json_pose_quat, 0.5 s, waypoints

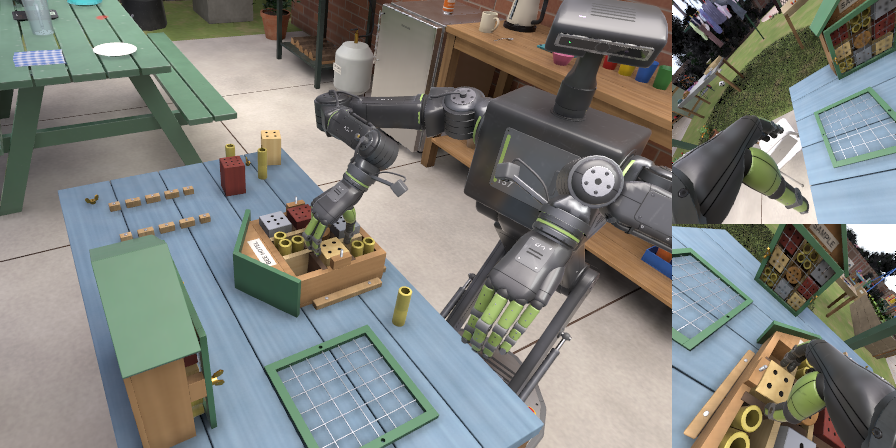R 429 -236 110, -2 -1 -100, 98 -20 -2, 60, tips 17 9 125, 21 84 126, 5 84 125, -10 40 66, -21 39 60. L 502 162 266, 0 0 -100, -100 0 0, 96, tips 15 12 123, 21 -106 124, 4 -106 125, -13 -107 122, -28 -104 102. Base. Camera 1025 323 771, -59 -55 -60, -72 69 8
{"right": {"position": [0.429, -0.236, 0.110], "rotation": [0.002, -0.773, -0.634, 0.010], "gripper": 0.060, "thumb": [0.017, 0.009, 0.125], "index": [0.021, 0.084, 0.126], "middle": [0.005, 0.084, 0.125], "ring": [-0.010, 0.040, 0.066], "little": [-0.021, 0.039, 0.060]}, "left": {"position": [0.502, 0.162, 0.266], "rotation": [0.001, 0.707, -0.707, -0.001], "gripper": 0.096, "thumb": [0.015, 0.012, 0.123], "index": [0.021, -0.106, 0.124], "middle": [0.004, -0.106, 0.125], "ring": [-0.013, -0.107, 0.122], "little": [-0.028, -0.104, 0.102]}, "base": [0.000, 0.000, 0.000]}

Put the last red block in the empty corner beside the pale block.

{"right": {"position": [0.387, -0.412, 0.123], "rotation": [0.003, -0.791, -0.611, 0.005], "thumb": [0.015, 0.010, 0.124], "index": [0.023, 0.084, 0.126], "middle": [0.006, 0.084, 0.126], "little": [-0.022, 0.039, 0.059]}, "left": {"position": [0.501, 0.161, 0.267]}}
